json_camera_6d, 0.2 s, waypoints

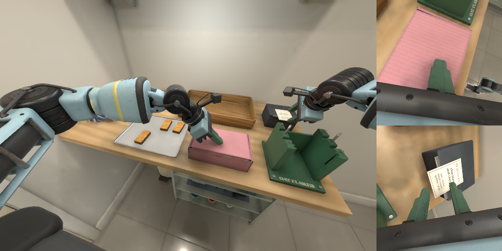R 426 -43 515, 17 27 95, 24 -95 22, 36. L 106 53 437, 67 61 42, -9 63 -77, 0. Base. Head 17 39. Camera 402, 0 -77 -63
{"right": {"position": [0.426, -0.043, 0.515], "rotation": [-0.957, -0.189, 0.220, 0.237, -0.946, 0.223], "gripper": 0.036}, "left": {"position": [0.106, 0.053, 0.437], "rotation": [0.736, -0.478, -0.480, -0.095, 0.629, -0.772], "gripper": 0.000}, "base": [0.000, 0.000, 0.000], "head": [0.294, 0.686]}

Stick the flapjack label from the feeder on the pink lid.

{"right": {"position": [0.426, -0.044, 0.515], "rotation": [-0.957, -0.189, 0.221, 0.238, -0.945, 0.222], "gripper": 0.036}, "left": {"position": [0.106, 0.058, 0.441], "rotation": [0.736, -0.478, -0.479, -0.095, 0.628, -0.772], "gripper": 0.000}, "base": [0.000, 0.000, 0.000], "head": [0.293, 0.686]}
